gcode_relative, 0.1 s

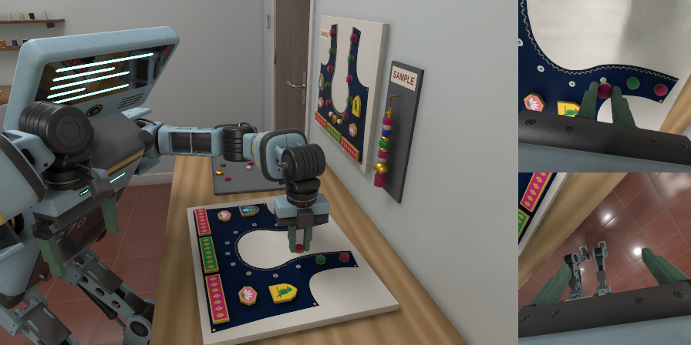R 357 -213 219, 0 0 -100, 0 -100 0, 110. L 646 92 78, -1 0 -100, 87 50 0, 22. Base. Camera 811 -576 590, -33 84 -43, 93 36 -1

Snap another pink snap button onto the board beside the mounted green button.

T2 G91 G1 X0.0 Y0.0 Z0.0 A0.0 B0.0 C0.0 S0.0
